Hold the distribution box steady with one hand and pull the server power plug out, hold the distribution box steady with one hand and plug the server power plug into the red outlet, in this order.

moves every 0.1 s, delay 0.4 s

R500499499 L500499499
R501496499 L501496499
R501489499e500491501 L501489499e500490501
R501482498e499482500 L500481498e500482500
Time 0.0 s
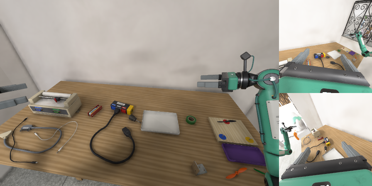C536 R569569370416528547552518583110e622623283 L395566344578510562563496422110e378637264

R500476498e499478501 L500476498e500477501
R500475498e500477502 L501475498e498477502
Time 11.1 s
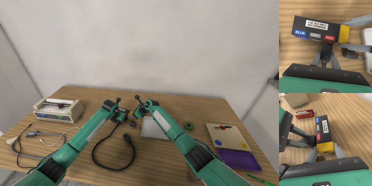C536 R484662407434569530541500591054e561624307 L469666395515593534591500459033e412635300

L501500503
hold
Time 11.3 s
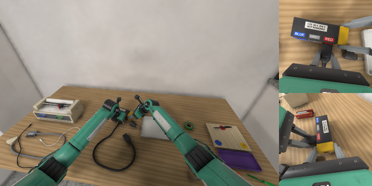C536 R484662407434569530541500591054e561624307 L470666396515593534591500459033e413635300

hold
R502513497 L502500505
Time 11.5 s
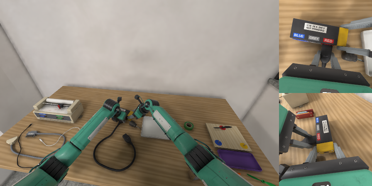C536 R484662407434569530541500591054e562624307 L471666397515593534591500459033e413635301

R501513496499499498500 L504500509
R499513494499498498500 L505500511501500500500
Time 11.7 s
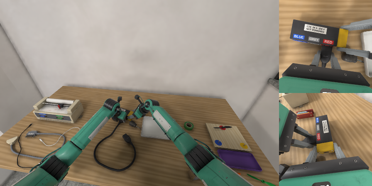C536 R484662407434569530541500591054e562624307 L471666397515593534591500459033e414634301

R498514492499497498500 L506499512502501499500
R497514491499496498500 L506499512
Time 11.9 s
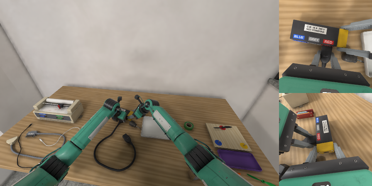C536 R484662407434569530541500591054e562624307 L471666397515593534591500459033e414634301

R495514490498495498500 L507499513503501499500
L507499515
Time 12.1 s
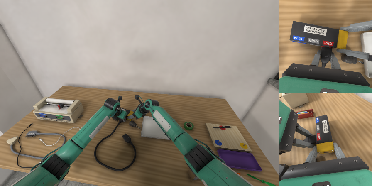C536 R484662408434569530541499591054e562624307 L471666399515593534591500458033e415633303

R495514489497494498500 L507499513
L507499512
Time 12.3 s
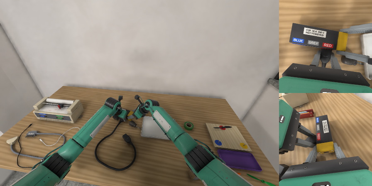C536 R484662408435569531542499591055e562624307 L472666400516593534591500458033e416633304

L506499511
R496513492497495497500 L504499507
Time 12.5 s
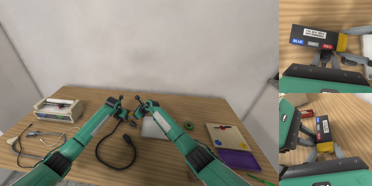C536 R485662408435569531542498591055e562625307 L472666401516593533590500457033e417632305

R498513494497497497500 L502499503502499499500
R500512496497498498500 L500500499
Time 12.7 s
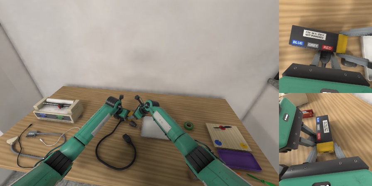C536 R485662408435569532542498591055e562625307 L473666402515593533590500457033e417632306

R501512497497499498500 L499500497501499499500e501504496
hold
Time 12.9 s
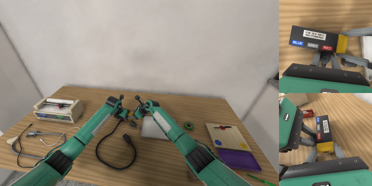C536 R485662408435569532542498591055e562625307 L473666402515593533590500457033e417632306

R502512498
hold
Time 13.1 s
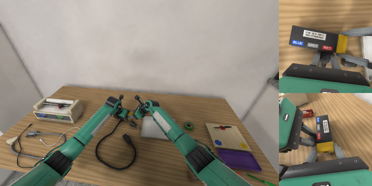C536 R484662407435569532542498591055e562625307 L472666402515593533590501457033e417632305

hold
L499500498500500500510
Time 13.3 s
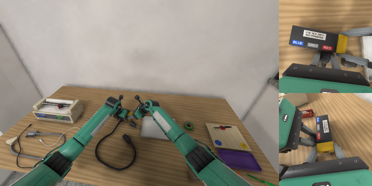C536 R484662407434569531542499591055e562624307 L472666401516593534591500458033e417633304

R501512498 L499500497500500500506
hold
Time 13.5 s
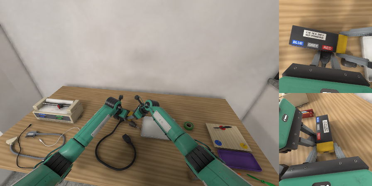C536 R484662407434569530541499591055e562624307 L472666401516593534591500458033e417633304

hold
R501509498499500498500 L500498501
R501505498499500499500 L500493500
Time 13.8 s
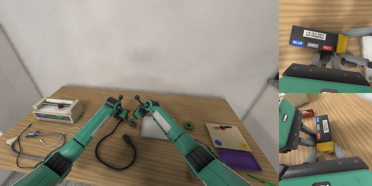C536 R484662407434569530541499591055e562624307 L472666401516593534591500458033e417633304

R500502498500500500500 L499487497
R500499499 L498481493
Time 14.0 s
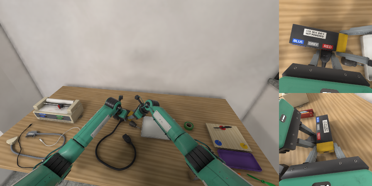C536 R484662407434569530541499591055e562624307 L472666401516593534591500458039e416633303

R500498499500500500515 L497477491500500500511
L497477491
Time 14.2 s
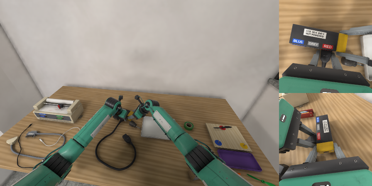C536 R484662407435569530541499591055e562624307 L472666401516593534591500458039e416633303

R501497498500500500522 L497477491500500500511
R503494497 L497477491
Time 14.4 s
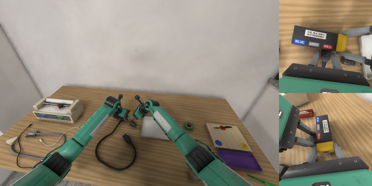C536 R485662407435569530541499591055e562624306 L472664400516593534591500458039e416633303

R506486496 L497479491500500500506
R510476495 L498481492
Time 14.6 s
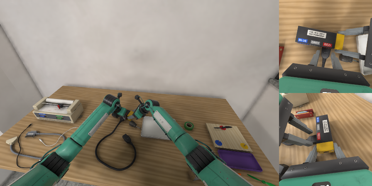C536 R485662406434569530541499591058e563624306 L471659398516593534591500458049e414632303

R514468493e514500500 L498484494e493492505
R516463492 L498487495e491490505
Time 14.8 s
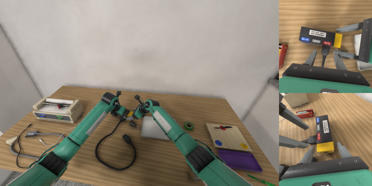C536 R485662406434569530541499591080e563624306 L470654396516593534591500458060e412631303

R515466493 L499489495e494492504
R511472494 L499492496
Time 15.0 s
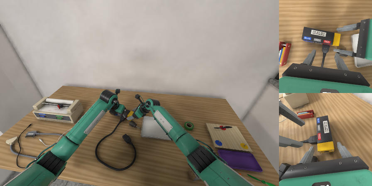C536 R486659406435569530541499591080e565625306 L470649394516592535591500458066e411630303

R507483496 L500495497
R503492498
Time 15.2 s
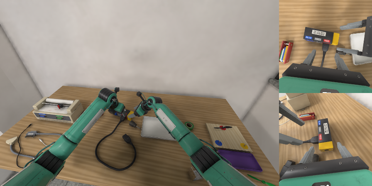C536 R488652404435569530541499591080e568625305 L469646393516593535591500458066e409629304

hold
hold
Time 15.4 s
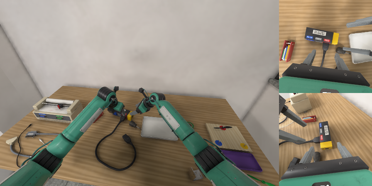C536 R492645403435569530541499591080e572624306 L469643392516592535591500458066e407627305

hold
hold
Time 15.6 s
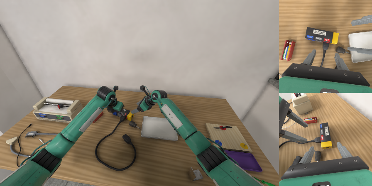C536 R493641402435569530541499591080e574624306 L468642392516593535591500458066e407627305

L501499498
hold
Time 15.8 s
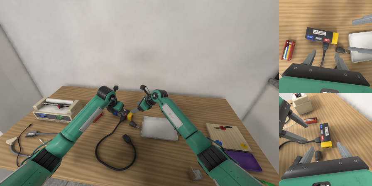C536 R493640402435569530541499591080e574623306 L468642392516593534591500458066e407627305

hold
hold
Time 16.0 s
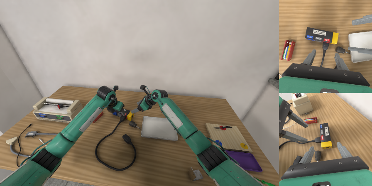C536 R493640402435569530541499591080e574623306 L468642392516593534591500458066e407627305

hold
hold
